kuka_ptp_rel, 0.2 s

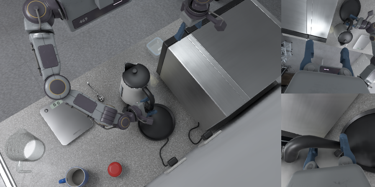R joints 68 25 82 61 19 -43 90, 465 -12 116, 0 92 -39, 78 -25 -58, 58. L joints 155 0 34 74 71 -75 -39, 399 146 459, 0 0 -100, 0 -100 0, 72. Torso joints 656. Base. Camera 668 -270 1077, -27 24 -93, 58 81 4

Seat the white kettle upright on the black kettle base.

R: PTP_REL {A1 0.06, A2 -0.47, A3 -0.23, A4 -0.70, A5 0.01, A6 -0.57, A7 -0.08}
R: GRIP(22.6)
L: PTP_REL {A1 0.00, A2 -0.07, A3 -0.14, A4 -0.10, A5 -0.05, A6 -0.08, A7 -0.07}
